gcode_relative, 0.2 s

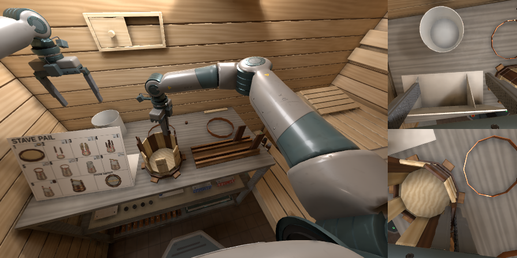R 622 9 1021, 0 0 -100, 87 -50 0, 7. L 723 335 1198, 0 0 -100, 0 -100 0, 128. Base. Camera 137 -18 1508, 69 -17 -71, -24 -97 0

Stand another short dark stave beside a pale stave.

T1 G91 G1 X-0.4 Y0.5 Z-9.2 A0.0 B0.0 C0.0 S0.0
